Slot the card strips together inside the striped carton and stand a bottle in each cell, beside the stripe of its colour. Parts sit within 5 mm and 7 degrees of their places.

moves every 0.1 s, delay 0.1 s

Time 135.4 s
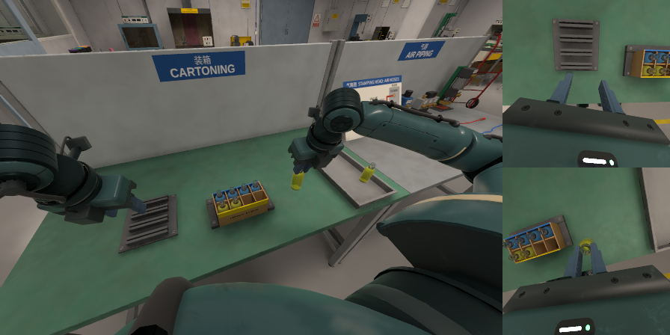C541 R530583338489595530595501532017e605551309 L434582303496594534599500512050e375537241 E477541

R448498490500486501500
R449499490500486501500
R453501491500487500500
R464506493500491500500
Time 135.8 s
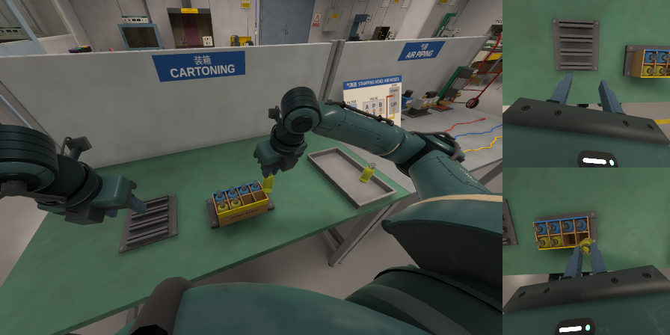C541 R507582333483595527586501551017e586556322 L434582303496594534599500512050e375537241 E477541

R475508496500496501500
R487508498
R495506499
R499504500500500500500
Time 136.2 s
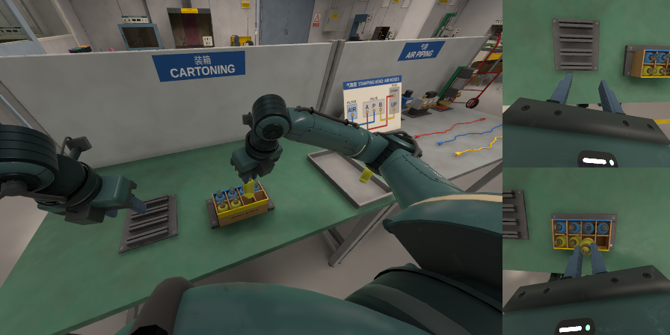C541 R498585332481595526583501556017e580558324 L434582303496594534599500512050e375537241 E477541

R500502500
hold
hold
R501504500
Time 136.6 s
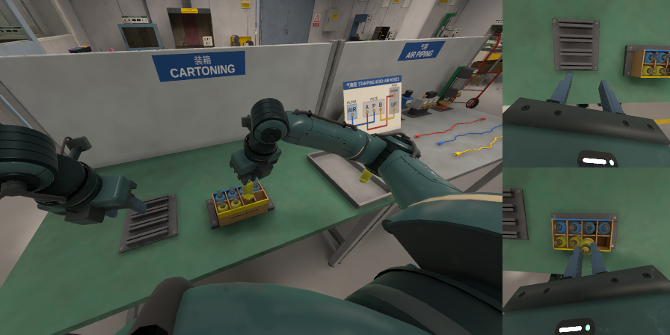C541 R498586332481595526583501556017e580559324 L434582303496594534599500512050e375537241 E477541

R501508500
R500511500501500500500
R500513500
R500517500
